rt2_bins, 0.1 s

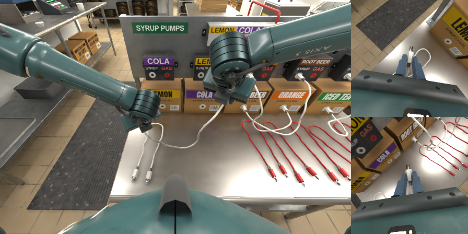R 456 -160 245, 48 -33 -81, -55 -83 1, 16. L 458 134 129, 48 31 -82, 54 -84 0, 16. Base. Head 0 46. Camera 110 0 520, 70 0 -72, 0 -100 0

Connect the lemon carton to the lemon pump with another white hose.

0 146 138 131 128 128 154 255 146 123 121 128 128 102 255 128 128 128 128 128
